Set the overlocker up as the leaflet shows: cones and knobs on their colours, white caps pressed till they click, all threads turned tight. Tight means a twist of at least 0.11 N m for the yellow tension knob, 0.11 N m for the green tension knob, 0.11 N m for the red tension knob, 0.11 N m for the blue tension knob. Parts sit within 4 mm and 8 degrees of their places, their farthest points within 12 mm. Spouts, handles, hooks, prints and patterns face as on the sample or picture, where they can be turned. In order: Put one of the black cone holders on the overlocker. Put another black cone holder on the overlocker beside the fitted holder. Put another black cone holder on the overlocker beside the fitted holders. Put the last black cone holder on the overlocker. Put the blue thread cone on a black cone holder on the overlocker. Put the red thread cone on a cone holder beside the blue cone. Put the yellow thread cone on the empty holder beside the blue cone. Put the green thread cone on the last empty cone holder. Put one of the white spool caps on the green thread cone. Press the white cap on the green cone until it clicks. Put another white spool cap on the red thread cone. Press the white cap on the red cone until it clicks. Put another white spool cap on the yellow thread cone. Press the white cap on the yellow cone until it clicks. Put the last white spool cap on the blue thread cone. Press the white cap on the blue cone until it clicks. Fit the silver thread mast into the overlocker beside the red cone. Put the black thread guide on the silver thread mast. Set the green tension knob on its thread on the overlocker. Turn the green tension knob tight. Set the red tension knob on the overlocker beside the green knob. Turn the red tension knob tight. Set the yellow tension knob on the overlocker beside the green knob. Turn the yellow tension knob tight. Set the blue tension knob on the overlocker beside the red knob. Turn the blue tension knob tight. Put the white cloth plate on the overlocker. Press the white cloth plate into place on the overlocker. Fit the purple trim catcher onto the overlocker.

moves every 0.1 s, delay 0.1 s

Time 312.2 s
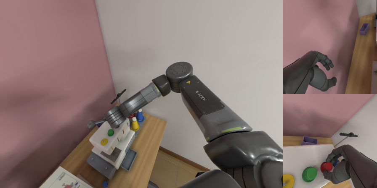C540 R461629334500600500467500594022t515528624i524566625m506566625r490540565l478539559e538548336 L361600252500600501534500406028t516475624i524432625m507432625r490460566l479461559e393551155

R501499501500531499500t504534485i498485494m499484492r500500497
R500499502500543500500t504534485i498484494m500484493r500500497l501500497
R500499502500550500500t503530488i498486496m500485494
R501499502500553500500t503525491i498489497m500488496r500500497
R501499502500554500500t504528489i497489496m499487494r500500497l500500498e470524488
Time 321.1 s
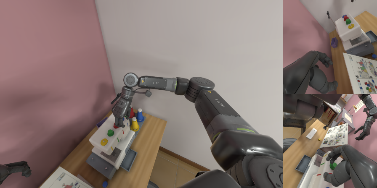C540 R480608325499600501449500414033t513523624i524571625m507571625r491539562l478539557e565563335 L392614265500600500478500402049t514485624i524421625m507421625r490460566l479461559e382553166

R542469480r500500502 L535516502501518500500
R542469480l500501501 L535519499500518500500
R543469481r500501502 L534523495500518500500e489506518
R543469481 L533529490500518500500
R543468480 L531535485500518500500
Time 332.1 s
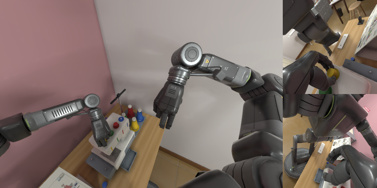C540 R524575304500600500449500414034t515522625i523571626m507571625r490540566l479539559e605551315 L448629309501600500470500596019t515472624i524437625m506438625r490457556l478458551e393564280

L500499500501551501500e527489521
L500499500501550501500e527477520
L500499499500551501500e524472516
L500499500500550500500
L500499500500544500500
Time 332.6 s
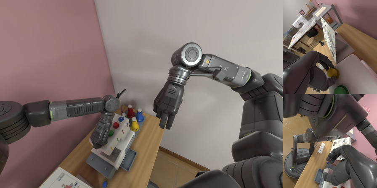C540 R524575304500600500449500414034t515522625i523571626m507571625r490540566l479539559e605551315 L448629309500600499561501579019t515472624i524437625m506438625r490457556l478458551e406555289

L500498499501534500500e506491503
L500499499501519500500
L500499499501506500500
hold
Lt499479494
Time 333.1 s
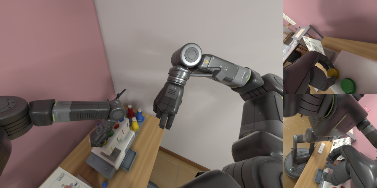C540 R524575304500600500449499414034t515522625i523571626m507571625r490540566l479539559e605551315 L448629309499600499583501556019t515472624i524437625m506438625r490457556l478458551e408553290

L500498499t499485496i499509497m500508497
L500496499501498499500t500496499i500502499m500503499
L500495499501493499500t501501500i500499500m500499500
L500495499500481500500t501501500i499499500
L500496499500469500500t501502500i499499500m500499499e496504498
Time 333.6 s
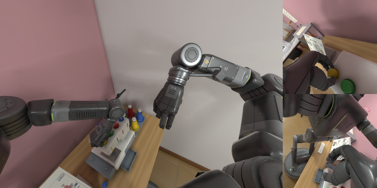C540 R524575304500600500449500414034t515522625i523571626m507571625r490540566l479539559e605551315 L448628309500600500574500567023t514473624i524435626m506435626r490457556l478458551e407554290

L500499499500458500500t500502500i500498500m500499499e491506495
L499500499500451500500t500506500i500493500m500493499r500501502l500501501
L499500498500449500500t500505500i500492499m500491499r500503503l500502503e480510488
L499499498501448500500m500494500r500502506l501502506
L499499498501448500500i500498500r500500504l501501503e472504480
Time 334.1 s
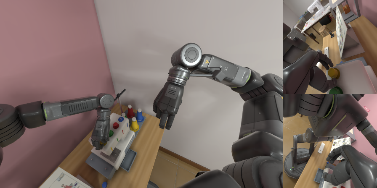C540 R524575304500600499449499414034t515522625i523571626m507571625r490540566l479539559e604551315 L448628309499600500494500600037t515479624i524427625m506427625r490459559l478460554e398558284

L499499498500449499500m501500501r500500503
L499499498500449499500r500500502l500500502e468502471
L499500499500448500500l500500502
L499500499501448500500r500500502e469497466
L499500498501448500500r500500502l500500502
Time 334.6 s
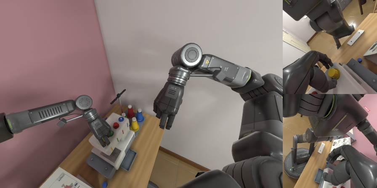C540 R524575304500600500449499414034t515522625i523571626m507571625r490540566l479539559e605551315 L449628309499600500414500551037t515479624i524427625m507427626r490459563l478460557e382558269

L499499498501448500500r500500502e474491464
L500498498501450499500
L500499498500457499500r500501501l501501501e486484476
L500499499500464500500e495475488
L501499500501468500500
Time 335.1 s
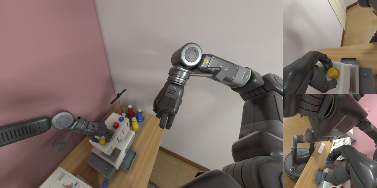C540 R524575304500600500449500414034t515522625i523571626m507571625r490540566l479539559e605551316 L448628309500600500403500475037t515479624i524427625m507427626r490460566l479461559e373554256

L501499499501472500500e503472499
L500499498500475500500
L500499498499476500500
L501499498500474500500
L500499499501471500500
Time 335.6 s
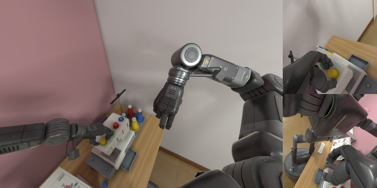C540 R524575304500600500449500414034t515522625i523571626m507571625r490540566l479539559e605551315 L448628309499600499427499431037t515479624i524427625m507427626r490460566l479461560e373543254

L499499500501468500500
L499499501500461500500e502526508
R500499499 L500499501500453500500e510524520
L501499501501449500500e519520534
L501499500501447500500
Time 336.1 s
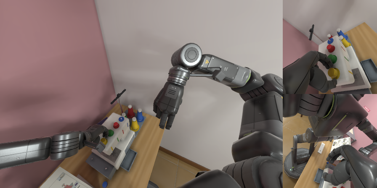C540 R524575304500600500449500414034t515522625i523571626m507571625r490540566l479539559e605551316 L448628309500600499492499400037t515479624i524427625m507427626r490460566l479461560e373557256

L500499500500447500500e535519544
L500499499500448501500e538517542
L500500499499448501500e540501541
L501500498499449500500e541484538
L500499499499454501500e536475530
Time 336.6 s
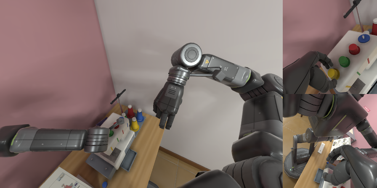C540 R524575304500600500449500414034t515522625i523571626m507571625r490540566l479539559e605551315 L448628309501600501583499445037t515479624i524427625m507427626r490460566l479461560e394562281

L500499499499462501500e530476522
L499499498499477501500
Le506494504
L499499498500499500500
hold
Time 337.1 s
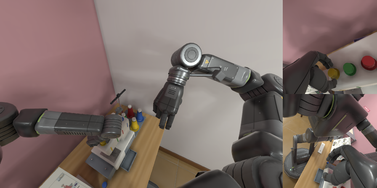C540 R524575304500600500449499414034t515522625i523571626m507571625r490540566l479539559e604551315 L448628309500600500598500479037t515479624i524427625m507427626r490460566l479461560e401556287

hold
L500501500t500499501i500502500m500503500
L499502500t500493501i500508500m500508500e501493501
L499502499500502500500t500489500i500511500m500511500e504489502
L499500498500506500500t501491498i499505499m499505498l500500499e500489500
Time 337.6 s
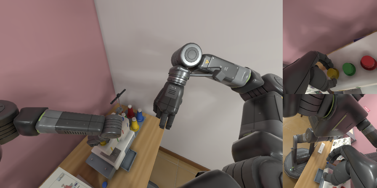C540 R524575304500600500449499414034t515522625i523571626m507571625r490540566l479539559e604551315 L448628309500600500598500478029t515476625i524432625m507432626r490460566l479461560e402554287

L499499498500517500500t500498500i500501500m500501500l500499500
L499499498500530500500t501490498i499505499m500506498
L499499499500542500500t501477493i499512497m500512496r500500498l500500498
L499499499500549499500t502469487i498516494m499516493r500500497l500500497
L499499499500552499500t501476491i499511496m499512495
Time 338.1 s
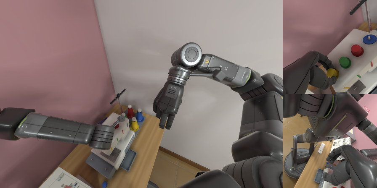C540 R524575304500600500449499414034t515522625i523571626m507571625r490540566l479539559e604551315 L448629309500600500574500433020t516471624i524437625m506436625r490460565l479461558e398548284

L499499499500552500500t501476491m499512495r500500497l501499498e467482467
L499499499500552500500t501473490i498512496m500513495r500500497l501499498
L499499499500553500500t501472489i497513496m500514494l501499498
L499499500501553499500r500500497l500500498
L499499499500551499500t500473490m499514495l500500498
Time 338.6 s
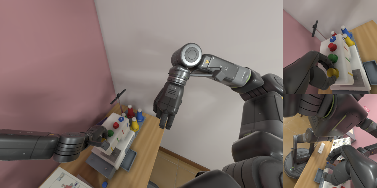C540 R524575304500600500449500414034t515522625i523571626m507571625r490540566l479539559e605551316 L449629309499600500474499403019t516471624i523437625m506436625r491460560l479459554e379539262

L499499499500547499500t500474490i498512496m499513495r500499497l500500498e504470491
L500500499499541499500t499476491m500513495l500500498e517467506
L499499500499528500500t499477492i499512496l500499498e516476509
L499499500500515500500t500478492m500512495r499499499e508490505
L499499500501510500500t499481494i499509497m500510496e501500501
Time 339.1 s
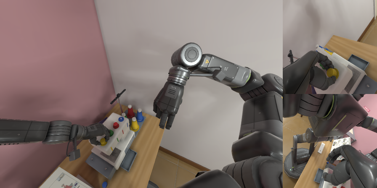C540 R524575304500600500449499414034t515522625i523571626m507571625r490540566l479539559e604551315 L448629309500600499422499437019t515471624i524437625m506436625r490459557l479459551e383526262

L499499500501510500500t499485496i499506498m500508497r499499499e495508498
L500499501500514500500t499484495i498507498r500499499
L500499500500517500500t499481494i498508498m500509497r500498499e476543486
L499499500500519500500t500478493i498509498m499510497
L499499500500523500500t500477492i499509497m499510496e488539493
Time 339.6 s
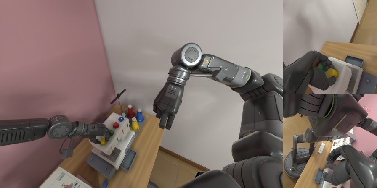C540 R524575304500600500449500414034t515522625i523571626m507571625r490540566l479539559e605551316 L448629309500600500410500456020t515472624i524437625m507436626r490457556l478458551e377537259

L500499500500534500500t500479493
L500499500500543500500m500510496
L500499500500549500500t499480494e514520525
L500499500500552500500
L500499500500553500500e528507536
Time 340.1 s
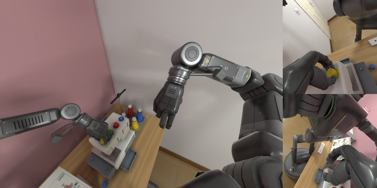C540 R524575304500600500449500414034t515522625i523571626m507571625r490540566l479539559e605551316 L448628309500600500404500527019t515471624i524437625m506436626r490457556l478458551e377553263

L500499500500554500500
L500499500500553501500e534500535
L501499499500553501500
L501499499500554501500t499481493i498508497m500509496e534497528
L501499499500554501500t499481494
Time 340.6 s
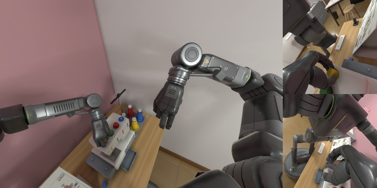C540 R524575304500600500449500414034t515522625i523571626m507571625r490540566l479539559e605551315 L448629309501600500480500598019t515471624i524438625m506436625r490457556l478458551e397556283

L501498499500553501500e529493519
L501498499501552501500t499479493i498510497m500510496
L501498499501547501500t499477492i498511497m499511496
L500498499500537501500t499476492e513491507
L500498499500522501500t499477492
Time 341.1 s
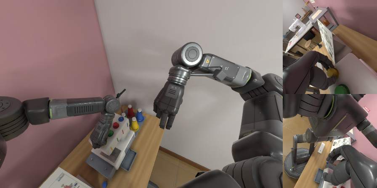C540 R524575303500600500449500414034t515522625i523571626m507571625r490540566l479539559e605551315 L448628309501600500557500582019t515471624i524437625m506436626r490457556l478458551e406553289

hold
Lt499479493
Lt499480493i498510496
Lt499485496i498508498m500508497
L500496498501499501500t499495499i500502499m500503499
L500495498501495501500t500501500i500499500m500499500
L500495498501483500500i500499500m500498500
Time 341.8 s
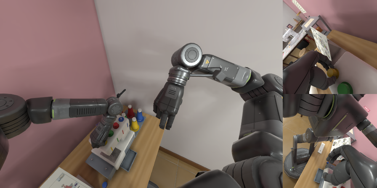C540 R524575303500600500449499414034t515522625i523571626m507571625r490540566l479539559e605551315 L448629309500600499566501575021t515472625i524437625m506436626r490457556l478458551e408551289

L500496499501470500500t500501500i500498500m500498500
L499499499500459500500t500502500i500498500m500498500e487507493
L499500499500452500500t500505500i500494500m500494500r500501501l500501501
L498499499500449500500t500507500i500493500m500493500r500501502l501502503e476505485
L498499499500449500500t500505500r500502506l500502505
